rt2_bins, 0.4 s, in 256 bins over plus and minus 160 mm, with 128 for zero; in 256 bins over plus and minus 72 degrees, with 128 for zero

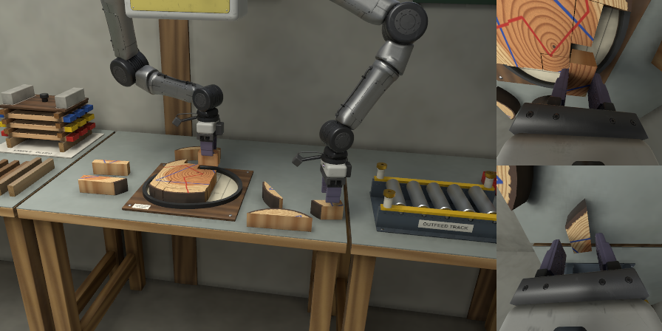R -99 -425 877, 0 0 -100, 98 18 0, 51. L 63 -33 917, 0 0 -100, 100 -2 0, 34. Base. Camera -1248 -352 1454, 91 13 -40, 15 -99 2

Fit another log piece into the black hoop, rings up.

0 128 129 120 128 128 128 116 129 127 110 128 128 128 184 128 128 128
